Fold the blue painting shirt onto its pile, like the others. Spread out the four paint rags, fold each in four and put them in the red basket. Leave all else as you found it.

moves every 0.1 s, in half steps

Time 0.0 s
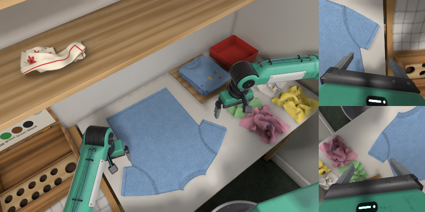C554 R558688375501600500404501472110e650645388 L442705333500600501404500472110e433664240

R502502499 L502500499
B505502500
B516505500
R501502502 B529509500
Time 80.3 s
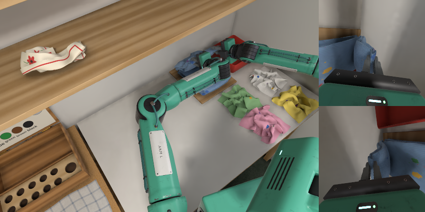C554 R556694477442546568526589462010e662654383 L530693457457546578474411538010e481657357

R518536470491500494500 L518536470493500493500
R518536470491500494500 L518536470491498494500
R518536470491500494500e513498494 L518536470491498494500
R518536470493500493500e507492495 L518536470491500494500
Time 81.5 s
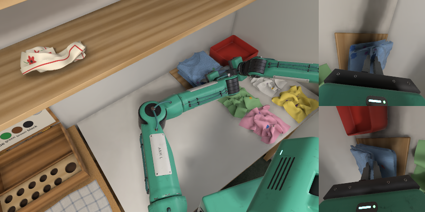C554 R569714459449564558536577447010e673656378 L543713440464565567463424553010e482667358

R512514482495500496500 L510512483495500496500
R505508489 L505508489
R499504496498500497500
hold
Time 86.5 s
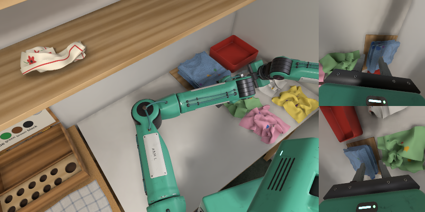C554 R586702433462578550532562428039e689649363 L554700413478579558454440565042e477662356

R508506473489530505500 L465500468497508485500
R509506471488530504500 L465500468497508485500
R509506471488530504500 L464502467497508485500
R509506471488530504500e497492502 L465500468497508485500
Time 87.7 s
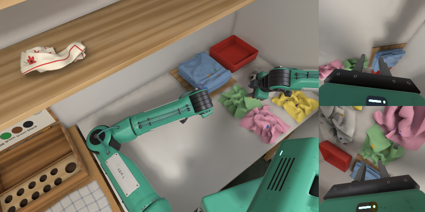C554 R592706416486587546470541414037e689647363 L532699394515584553450460577042e438674338

R511506470488530504500 L465498468497508485500
R508506470488530504500e493490505 L465496468497506485500
R508506470490530503500e492488506 L464498467497506485500
R508506470491530504500e495492503 L464500467498508487500
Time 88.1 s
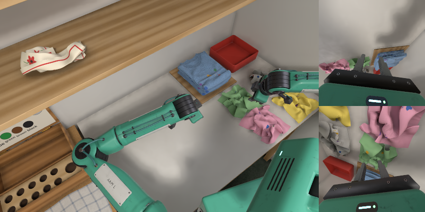C554 R594707410493591542450533420037e688646363 L524699387526582550450467580042e427677328

R508506470489530505500e497496502 L465500468498508487500
R508506470488530504500e493494505 L467498467497508485500
R508506470488530504497e495494503 L465498468497508485500
R508506470489530505497e500496500 L464498467497508485500
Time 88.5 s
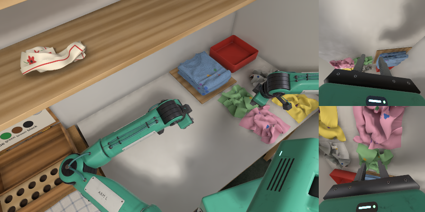C554 R596708404498594535432525431033e687645364 L517698381537580547452474584042e418680316

R510506469489530505500 L464498467497506485500
R510506469488530504500 L466498465497506485500
R508508470488528504500 L467498467497508485500
R507508468489528505500 L465498468497508485500
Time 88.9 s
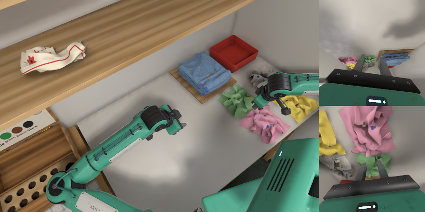C554 R598709397502596527418517445034e688645363 L509697374549576543454481587042e410682302

R507506468489530505500 L465498468497508485500
R508506470488530504500 L467498467498508487500
R508506470488530504500 L467498467498508487500
R508506470489530505500 L465496468497508485500
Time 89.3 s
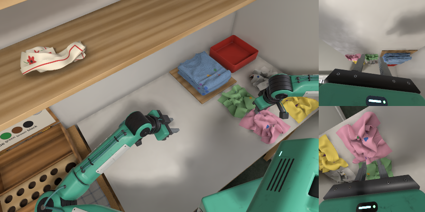C554 R600710391503598518407510464034e689646363 L502696367559571538457487590042e404684287

R507506468489530505497e505496494 L464498467497508485500
R507506468489530505500 L464498467497506485500
R507506468488530504500 L465496468497506485500
R508508470488530504500 L467496467497508485500
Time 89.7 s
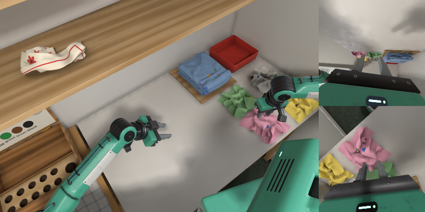C554 R601711385503600509401504485031e690647361 L494695360568565534461494592042e401683273

R508506470489530505500 L467496467497508485500
R506506471489528505500 L468498469498508487500
R506506474491524504500 L470498472499506488500
R505504479492520503500 L477498477499506491500
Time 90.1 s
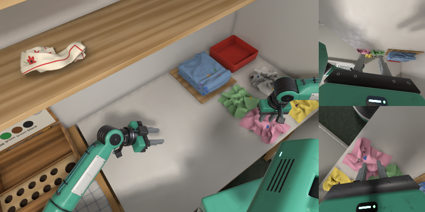C554 R602712379501600502400501505031e693649359 L487695354575559529465498594042e400681260

R504502485494514502500 L483498483498504494500
R503502490 L493500490499502496500
R502502496500502500500
hold
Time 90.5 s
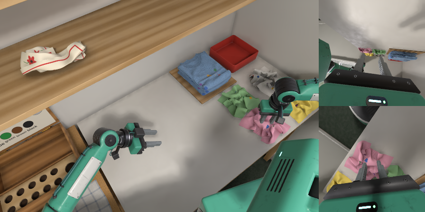C554 R603712378500600500400500510031e694649358 L486694353577557528467500594042e400681257

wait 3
L502502499
hold
L502502499
hold
hold
B499499504
B498495518
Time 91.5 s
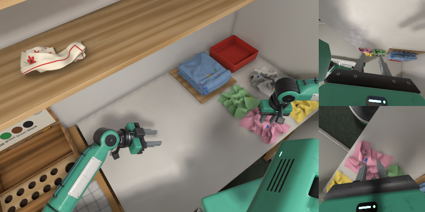C554 R602712378500600500400500509031e693649359 L486694353577557528466500594042e400681256

B496490536
B495485551
B494482560
R502502499 B494482562
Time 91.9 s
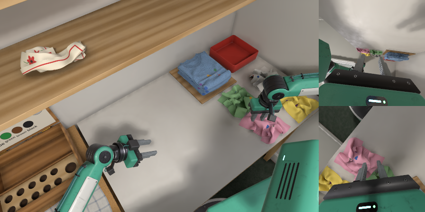C554 R592712382500600500400500496031e685649375 L480694341573557538454500589042e408681234

B494484556
B495488543
B497493526
hold
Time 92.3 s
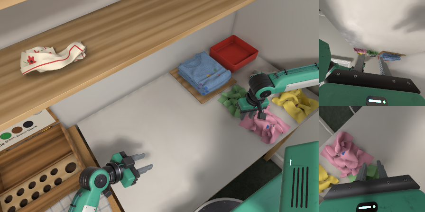C554 R582712384500600500402500483031e674649390 L476694329567557547442500582042e419681213

hold
hold
hold
hold
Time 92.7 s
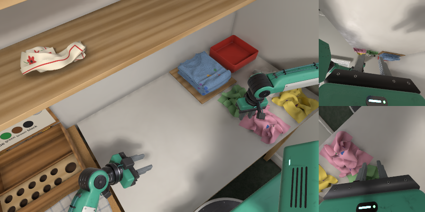C554 R581712384500600500402500482031e674649390 L475694329567557547442500582042e419681213

hold
L502502499
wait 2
R504506499
R507514503
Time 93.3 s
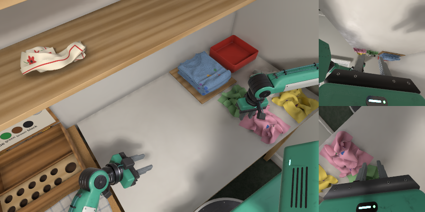C554 R581713384500600500402500483031e674649390 L475694329567557547442500582042e419681213

R511522505
R513528508
R513532508
R513534508500500500497
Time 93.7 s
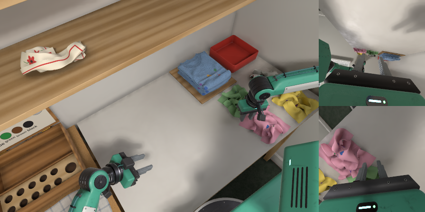C554 R584719386500600500402500482031e676652389 L476694329567557547442500582042e419681213

R512534506
R508534504
R507536503
R506536501
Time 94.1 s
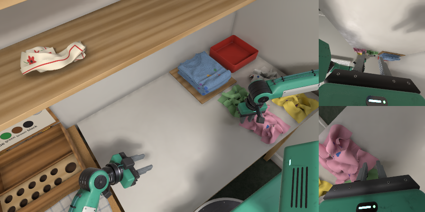C554 R585725387500600500402500482028e677656389 L476694329567557547442500582042e419681213

R504534499
R502530499501498502500
R500524500
R502518499500500500494e497496502
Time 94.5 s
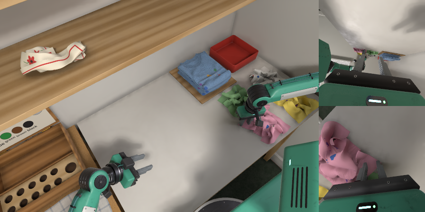C554 R586732387500600500402500482028e677658389 L476694329567557547442500582042e419681213

R504510499
R510506500500500500490
R513506501
R510506500500500500493
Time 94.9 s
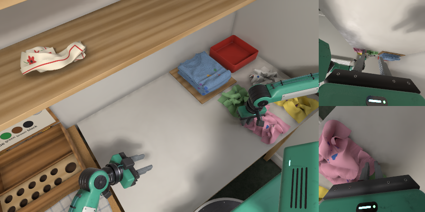C554 R587732387500600500402500482015e678658388 L475694329567557547442500582042e419681213

R510506500
R509506499500500500495
R509506499
hold
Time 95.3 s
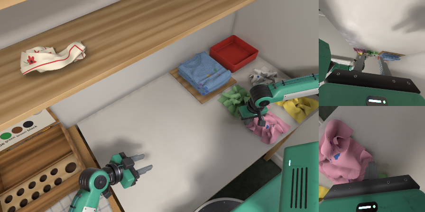C554 R588732388500600500402500482000e680658387 L475694329567557547442500582042e419681213

hold
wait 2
R503490500500498500500
R502470499502496499500
R498444497503494500500
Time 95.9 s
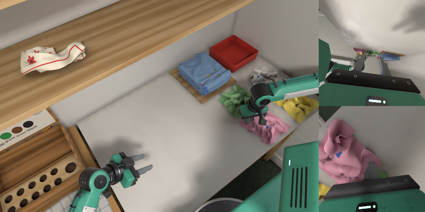C554 R589730388500600500402500481000e681658387 L476694329567557547442500582042e419681213

R495424496506492501500
R494416495506490501500e499468496
R492416496506488501500
R489424495507484503500
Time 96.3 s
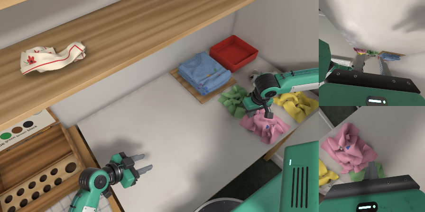C554 R587714387499600504403500475000e681652386 L476694329567557547442500582042e419680213

R488434496508480504500
R485440496507476507500
R484446494507474507500
R489466495505482504500
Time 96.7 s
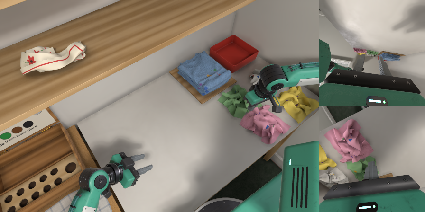C554 R584698386493599509410498457000e681649385 L476694329567557547442500582042e419681213

hold
hold
hold
R507512500499506498508
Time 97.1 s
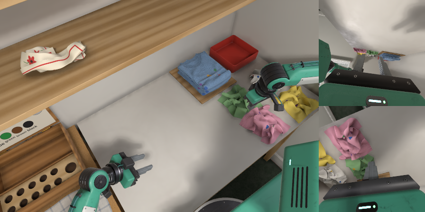C554 R583696386492599510411498455000e680648385 L476694329567557547442500582042e419681213

R514526502496510498517
R519542506493514497500e513512494
R523552508493518497514e514516492
R523558508492522496500e509518496
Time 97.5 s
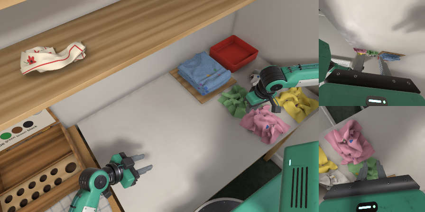C554 R586704388495600506407498464031e683651384 L476694329567557547442500582042e419681213

R521566505491524494511
R514568502492524496500
R510566500492520496500
R506564498496512498500
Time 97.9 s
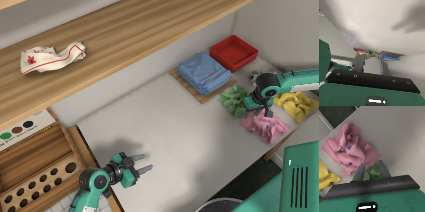C554 R590718389500600500402500480042e683656385 L476694329567557547442500582042e419681213

R502560499
R500548497
R502534499
R500520500
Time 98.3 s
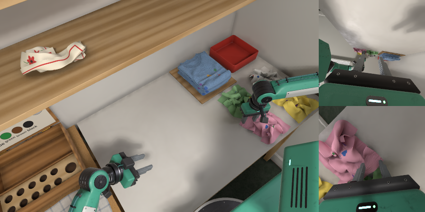C554 R590728388500600500402500482042e682659386 L476694329567557547442500582042e419681213

R500514500
R500514497e497494502
R500518497
R500514500
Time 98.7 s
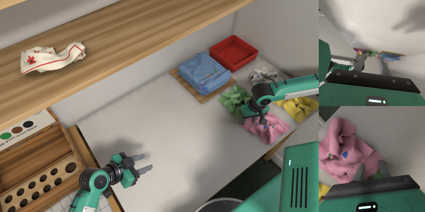C554 R590731388500600500402500482042e681658386 L476694329567557547442500582042e419681213

R500512500
hold
hold
R504510499498500501494
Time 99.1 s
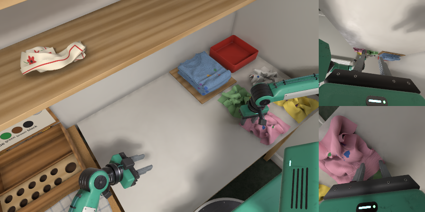C554 R590732388501600500402501482043e681658387 L476694329567557548442500582042e419681213

R508510501500500503489
R508510501
R507510500501500502495
R508510501
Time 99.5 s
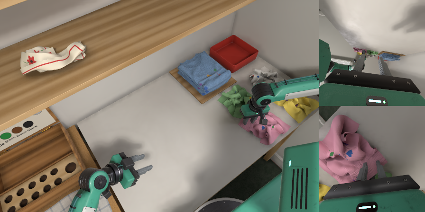C554 R591732389501600500402501482026e682659386 L475694329567557548442500582042e419681213

R507510500500500503495
R510510500
R509510499500500500495
R509510499
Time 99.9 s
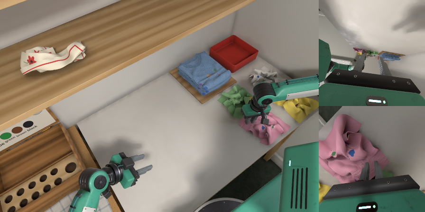C554 R592732389500600500402500482016e684659385 L476694329567557547442500582042e419681213

R507510500500500500495
R510510500
R507510500
R508510501
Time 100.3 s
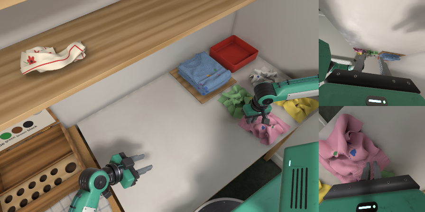C554 R593732389501600500402501482010e685660384 L475694329567557548442500582042e419681213

R510510500501500502490
hold
R504510499
R504510499
hold
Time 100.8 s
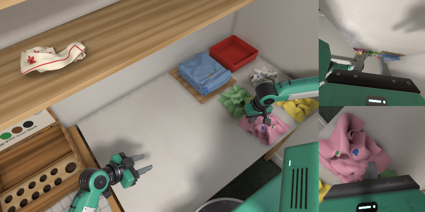C554 R594732389500600500402500482000e686660383 L475694329567557548442500582042e419681213

hold
R504504499
R503496498500498500510
R500488497500498500507
R496480498500500500510
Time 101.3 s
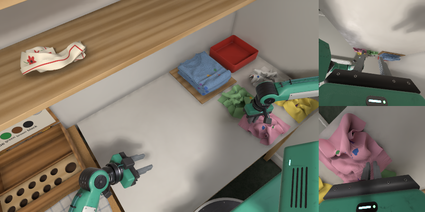C554 R594730389500600500402500481004e686660382 L476694329567557547442500582042e419681213

R493482497
R489490498500500500517
R478498496
R469502495500500500510
